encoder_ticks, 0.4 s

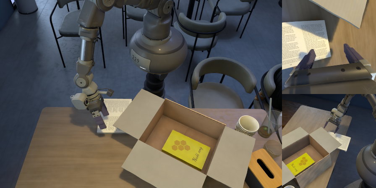R joints 2 61 5 98 52 30 -4, 521 122 836, 1 47 -88, 67 65 35, 94. Torso joints 204. Camera 861 653 1723, -49 -44 -75, -69 72 3
2071,2743,2109,3167,2634,2393,2000,94,204

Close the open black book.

2403,2724,2284,3403,2755,2254,1597,94,204
